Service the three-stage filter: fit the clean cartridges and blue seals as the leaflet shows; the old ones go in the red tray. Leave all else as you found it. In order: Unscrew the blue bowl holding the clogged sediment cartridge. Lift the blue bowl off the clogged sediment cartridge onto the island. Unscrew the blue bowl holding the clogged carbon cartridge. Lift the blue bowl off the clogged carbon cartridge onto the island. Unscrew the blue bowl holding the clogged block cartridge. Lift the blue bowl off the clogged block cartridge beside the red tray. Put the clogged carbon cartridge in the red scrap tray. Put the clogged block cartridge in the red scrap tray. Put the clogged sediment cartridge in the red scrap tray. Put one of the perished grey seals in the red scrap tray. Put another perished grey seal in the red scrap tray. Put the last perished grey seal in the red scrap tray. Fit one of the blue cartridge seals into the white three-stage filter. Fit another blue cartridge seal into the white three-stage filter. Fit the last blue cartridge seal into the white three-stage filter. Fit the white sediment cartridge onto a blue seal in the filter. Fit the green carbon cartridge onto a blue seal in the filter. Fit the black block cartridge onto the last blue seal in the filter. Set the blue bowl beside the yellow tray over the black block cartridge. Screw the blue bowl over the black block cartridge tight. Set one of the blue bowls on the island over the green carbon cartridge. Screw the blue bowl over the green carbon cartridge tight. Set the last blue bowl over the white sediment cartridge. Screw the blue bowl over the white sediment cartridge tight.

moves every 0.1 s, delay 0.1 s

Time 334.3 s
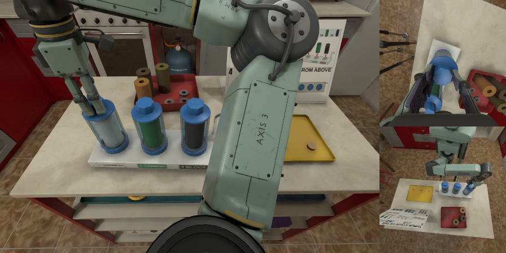C549 R444567329500600500469500595040e530528317 E513548

hold
hold
hold
hold
R500500500500488500500
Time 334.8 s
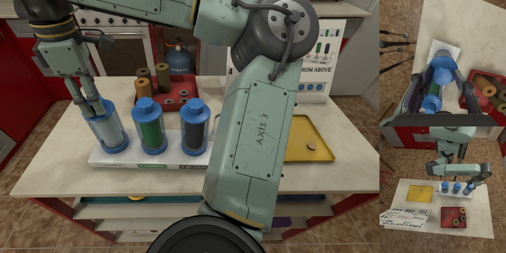C549 R444567329500600500469500595050e530528317 E513548

R500500500500467500500e497519513
R500500500500452500500
R500501500500447500500
R500500500500448500500
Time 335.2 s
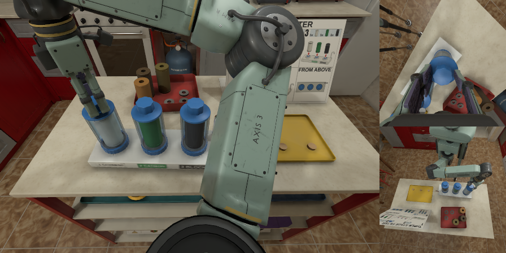C549 R444566328500600500433500574050e529534322 E513548

R499500500500448500500e495514509
R500500500500448500500e497509505
R500500500501446500500e499502501
R500500500500447500500e500500500
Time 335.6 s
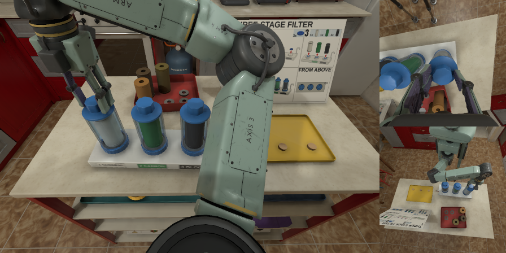C549 R444566329500600500400500506050e527540326 E513548

R500500500500447500500e500501501
R500501500500447500500e501500500
R500501500500447500500e501501500
R500500500500447500500e500500500
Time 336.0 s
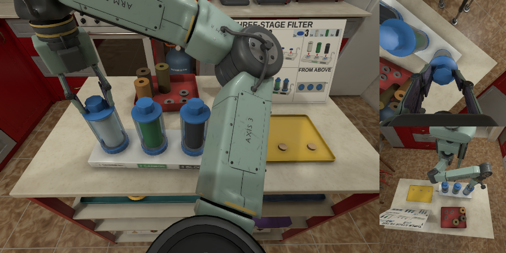C549 R444567329500600500426500433050e527541326 E513548

R500499500500447500500e500500500
R500500500500446500500e499501501
R500500500500447500500e500500500
R500500500500447500500e501497498
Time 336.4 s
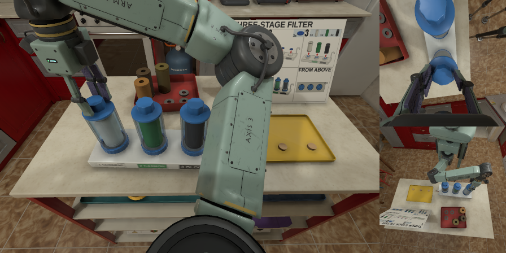C549 R444566329500600500495500400050e527541326 E513548

R500500500500446500500e501499499
R500500500500448500500e501498499
R500500500500448500500e499502501
R500500500500447500500e500500500
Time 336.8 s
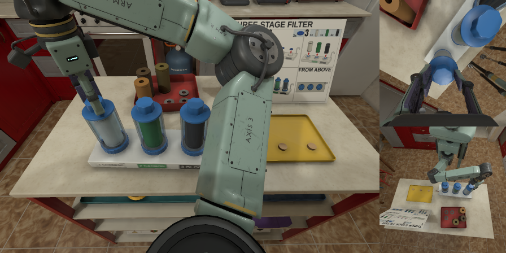C549 R444566329500600500567500426050e527540326 E513548

R500500500500447500500e500500500
R500500500500448500500e500501501
R500500500500447500500e500500500
R500500500500447500500e499502501
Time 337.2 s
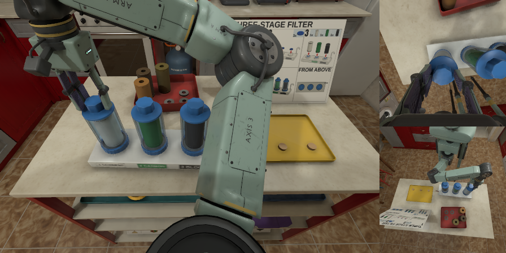C549 R444566329500600500600500496050e527541326 E513548

R500500500500446500500e500500500
R500500500500447500500e500500500
R500500500500447500500e500501500
R500500500500458500500
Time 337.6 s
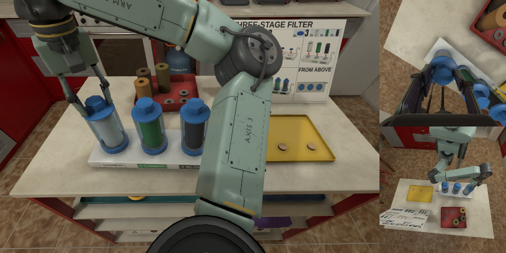C549 R444566329500600500574500567050e526541326 E513548

R500500500500479500500
hold
hold
hold
